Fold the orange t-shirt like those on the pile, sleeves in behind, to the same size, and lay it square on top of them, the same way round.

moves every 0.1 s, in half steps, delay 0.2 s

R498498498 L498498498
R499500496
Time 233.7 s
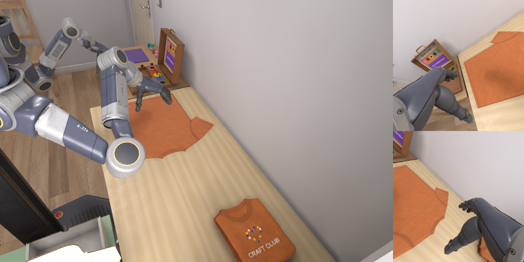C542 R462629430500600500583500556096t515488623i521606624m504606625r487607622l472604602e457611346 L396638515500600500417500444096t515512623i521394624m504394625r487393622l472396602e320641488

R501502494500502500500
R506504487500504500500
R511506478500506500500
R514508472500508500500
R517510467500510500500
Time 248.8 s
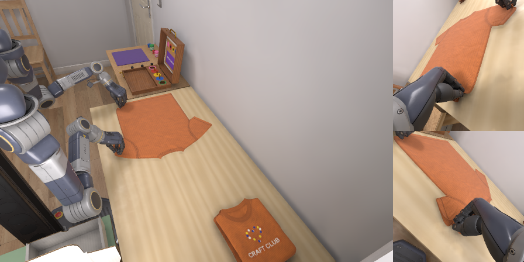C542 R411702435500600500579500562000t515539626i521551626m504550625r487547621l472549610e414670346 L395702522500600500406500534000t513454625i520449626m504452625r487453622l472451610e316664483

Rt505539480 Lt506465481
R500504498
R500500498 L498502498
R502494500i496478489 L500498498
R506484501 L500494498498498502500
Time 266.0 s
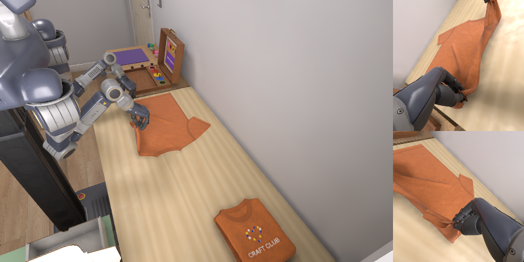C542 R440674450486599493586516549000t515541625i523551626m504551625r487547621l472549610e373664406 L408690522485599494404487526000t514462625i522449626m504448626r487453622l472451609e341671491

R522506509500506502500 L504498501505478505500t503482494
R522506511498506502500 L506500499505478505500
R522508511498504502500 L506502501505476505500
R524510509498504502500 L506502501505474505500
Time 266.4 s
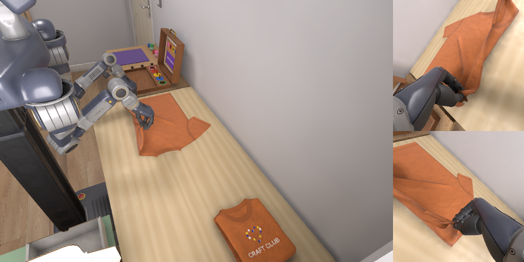C542 R445675452484598493587518545000t515541625i523551626m504551625r487547621l472549610e375662412 L409690522482598494402482510000t514462625i522449626m504448626r487453622l472451609e343673488

R524510509498506500500 L506502501505474507500
R524510511498506500500 L504500501505474507500e520506483
R524512511498506502500 L504500501505472507500
R524514511499506504500 L506502501505472507500
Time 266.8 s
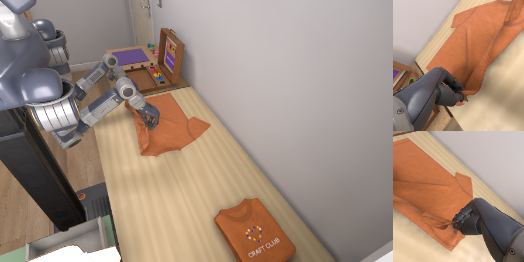C542 R450678455482598492589520541000t515541625i523552626m504551625r487547621l472549610e377660417 L411691523478597493403477489000t514462625i522449626m504448626r487453622l472451609e346674484

R524514511498506502500 L507502503503472508500
R522514509498506502500 L507502503501472508500
R522516509500504502500 L505504503499472508500
R522516509500504502500 L507504503495470507500
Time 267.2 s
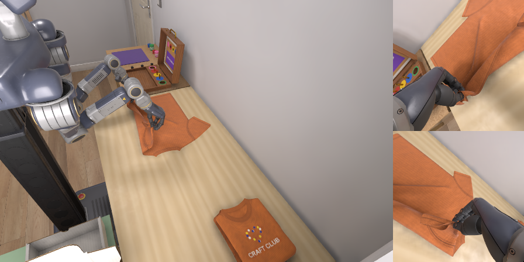C542 R456681458479597491590523537000t515541625i523552626m504551625r487547621l472549610e380658422 L412692524474596490409472468000t513462625i522449626m504448626r487453622l472451609e347674485

R522518509499504504500e520498513 L507504503495470507500e495492535
R522520509499504504500 L505506503495472507500
R519520507500504502500 L505506503495472507500
R517520506500506502500e507486517 L506506501495474507500
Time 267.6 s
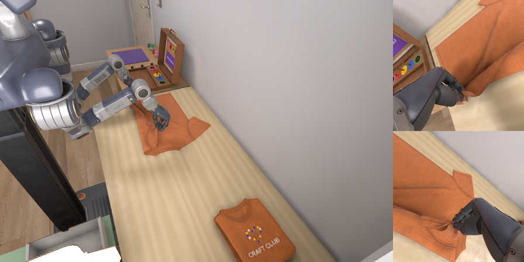C542 R461685461476597491590526534000t515541625i523552626m504551625r487547621l472549610e384657425 L413693525472594480421466450000t513462625i522449626m504448626r487453622l472451609e347673491

R517520506e502478526 L504506501495474507500
R515520506500504502500 L504506501495474507500
R513520506498504502500 L504506501495478507500
R513520504498504502500 L504506501497480507500
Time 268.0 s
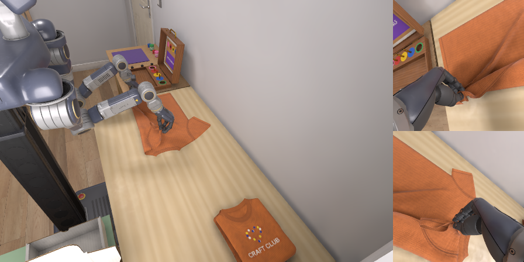C542 R464690462473596491591528531000t515541625i523552626m504551625r487547621l472549610e386654429 L415695525472591470434459437000t513462625i522449626m504448626r487453622l472451609e349672495

R513518504 L502506500497480505500
R510516502500502502500 L502504500497480505500
R508514503500502502500 L502504502497482505500
R507514503500502502500 L502504502499486504500
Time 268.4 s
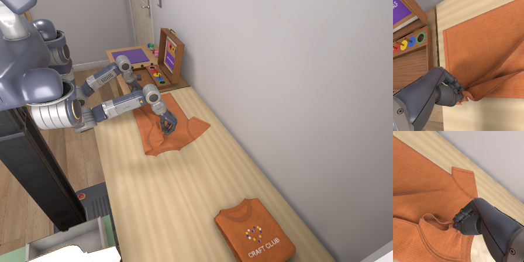C542 R467694464471595491591530529000t515541625i523552626m504551625r487547621l472549610e388653431 L416696526474589463447455428000t513462625i522449626m504448626r487453622l472451609e350671498

R504508499
hold
R500498498 L499498496500500500500
hold
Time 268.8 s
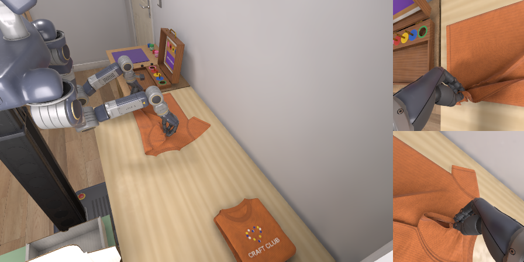C542 R468696464470595491591531528000t515541625i523552626m504551625r487547621l472549610e390653431 L416697526474588461452453426000t513462625i522449626m504448626r487453622l472451609e351671499

hold
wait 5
R499500496 L497500496498500500500
R501500494 L499500494496500503500
R501502492 L499502494494500503500
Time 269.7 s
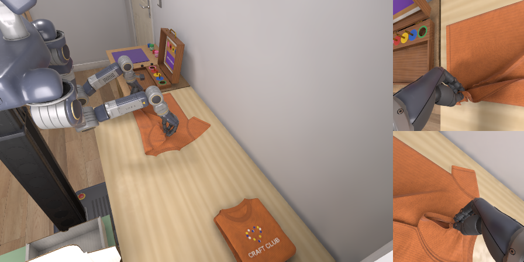C542 R468696464470595491591531528000t515541625i523552626m504551625r487547621l472549610e390653431 L416697526474588460452452426000t513462625i522449626m504448626r487453622l472451609e351671499

R502502490 L499502492494500503500
R502502488500500498500 L499504490493500505500
R502504488 L501504490491500505500
R502504490 L501504490493500505500
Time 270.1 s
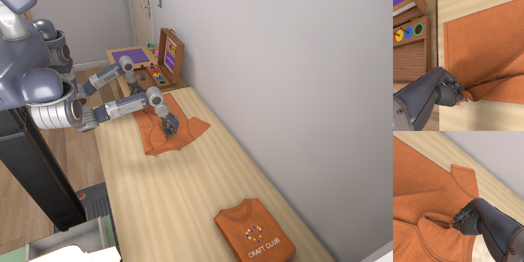C542 R469697463471595491591530528000t515541625i523552626m504551625r487547621l472549610e390654431 L416698524471585456454447429000t513462625i522449626m504448626r487453622l472451609e352670500

R502502490 L499504490493500505500
R502502490502500498500 L499502492495500505500
L499502494496500503500
R499500496
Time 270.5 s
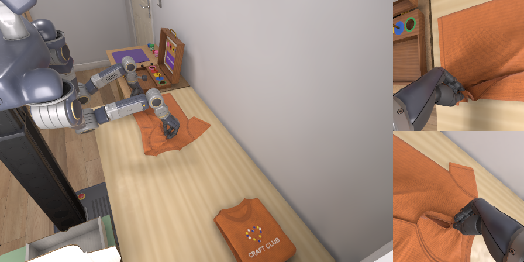C542 R470698461472596491591529528000t515541625i523552626m504551625r487547621l472549610e389655429 L416699523468581451456442432000t513462625i522449626m504448626r487453622l472451609e353670502

hold
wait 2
Rt504532484i497481492m501493496r500503501l500503500 Lt503485495i498507497m500504498r500498500l500499500
Rt502511494i498501499m500506499r500509501l498511501 Lt503497498i499497500m500495499r500489501l499493500
Rt501484500i499516501m500518501r499525501l499523501 Lt502509500i499486501m500490499r499481500l499481501
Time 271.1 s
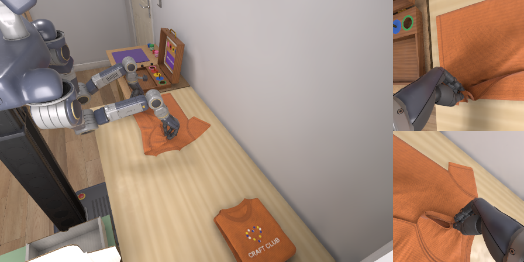C542 R470698461472596492592529528000t514541625i522552626m504551625r487548621l472549610e389655429 L416699522468581450456441432000t513462625i522449626m504448626r487453622l472451609e353670502

Rt502476500i501524500m500522501r499527500l500524500 Lt502514500i500483500m500485500r500481500l500480500
Rt502473500i500523498m500516500r500519499 Lt501515500i500485499m500487500r501488499l501487499
Rt500486500i500513498m500510500r501508499l502508499 Lt500508500i500493499r501494499l501494499
Rm500505500l501505499 Lt500502500
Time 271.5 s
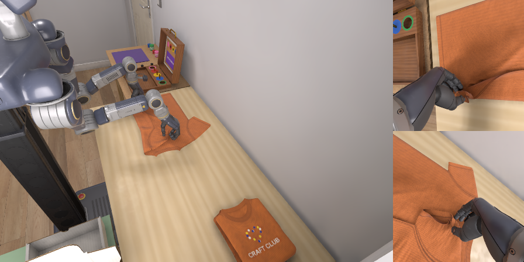C542 R470698461472596492592529528037t515521625i521573626m504572626r487575622l471575610e389655429 L416699522468581450456441432025t515473624i521433626m504434625r487432622l472431610e353670502

Lr500499500
Rt500501500 Lm500497501
hold
hold
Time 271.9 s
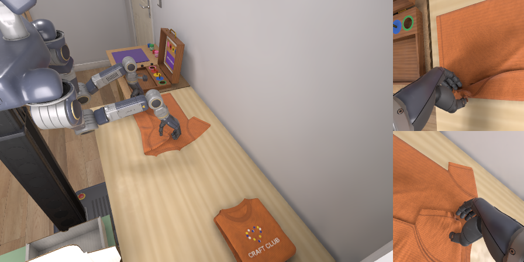C542 R470698461472596492592529528045t515517624i521577625m504577626r488577621l472580609e389655429 L416699522468581450456441432029t515476624i521431625m504432625r487430621l472429609e353670502

Li500499500m500497501
hold
Lm500496501
L500500500
L502500502
L505500503502500500500
R500498498 L509500507i500499501
R502494500502500498500 L514498510502500498500
R502492502501500494500 L516498514504500497500
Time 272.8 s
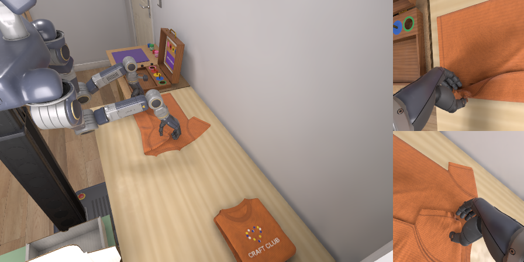C542 R470698461472596492592529528045t515517624i521577625m504577626r488577621l472580609e389655429 L417699523468581451456442432030t515476624i521431625m504431625r487430621l472429609e354669504

R502490502501500494500 L516498516506500497500e505490519
R504486499503500492500 L518498515504500497500i500499500e505488521
R504482501503500492500 L519498517505500495500e507490517
R504480501503500492500 L519496519507500495500i500500499
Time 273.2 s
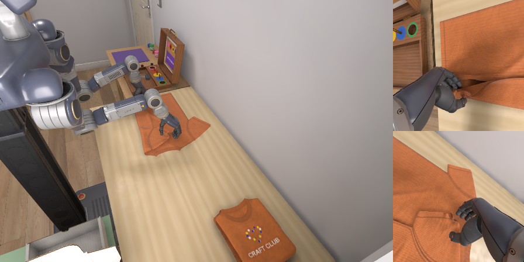C542 R471696461476597493593525528045t515517624i521577625m504577626r488577621l472580609e388655428 L420698527469583453455444430031t515476624i521430626m504429626r487430621l472429609e355667508

R504476499504500489500 L519490517511498492500m500499500
R504474497504500487500 L519480517517498489500
R504472497504500487500 L518474515520498487500m500502499
R503468495502500490500 L518470513522498487500
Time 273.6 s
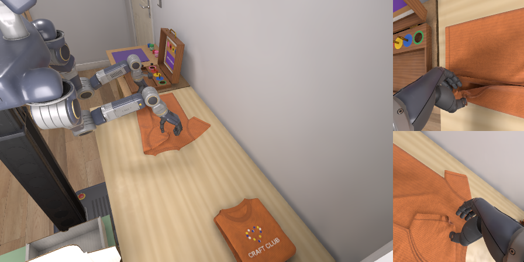C542 R472692462484599495594517529045t515517624i521577625m504577626r488577621l472580609e386656427 L425697532474587459453451426031t515476624i521431625m504428626r487430621l472429609e356666510

R503466495503500492500 L520466513522498487500
R503464493503500492500e497504496 L522464513522498487500m500501500
R503466492503500492500 L522462511520496487500
R503466492503500492500 L522462509518496487500
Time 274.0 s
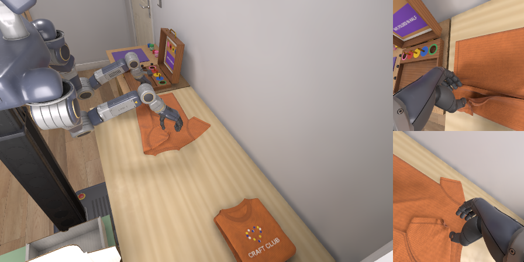C542 R474685462492600498595509529045t515517624i521577625m504577626r488577621l472580609e385656426 L430691536483595474450469419030t515476624i521430625m504430625r487430621l472429609e356666510

R503468492503500492500 L522464509517498489500
R501472494501500494500 L518468510515498492500
R501478494501500496500 L513474506511498492500
R501484494 L508480503507500495500
